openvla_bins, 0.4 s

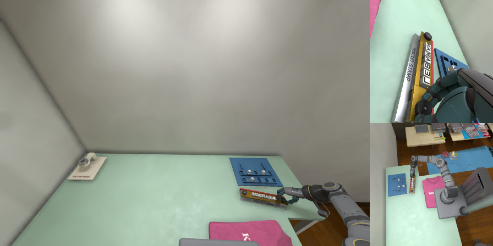R 523 404 693, 0 81 58, -78 -37 51, 20, tips 13 22 105, 20 55 106, 5 55 106. Base. Camera 1576, 0 -81 -58

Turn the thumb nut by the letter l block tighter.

128 128 128 128 132 131 7 131 151 117 126 117 123 127 118 122 128 128 128
